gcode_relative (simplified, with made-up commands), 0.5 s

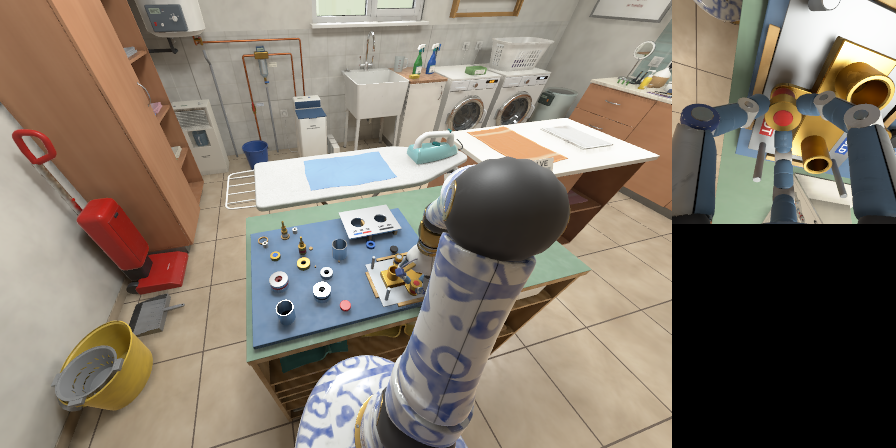R 360 -196 69, -1 0 -100, 98 -19 -1, 29, tips 0 -23 146, 19 10 145, -20 11 146. Base. Camera 20 130 686, 71 -18 -68, -25 -97 0

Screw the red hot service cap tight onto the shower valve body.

G91 G1 X0.3 Y0.3 Z-0.3 A-0.3 B-0.3 C-64.5 S14.0
M100 (index) -0.3 -0.2 1.3
M100 (middle) 1.0 -1.5 0.0
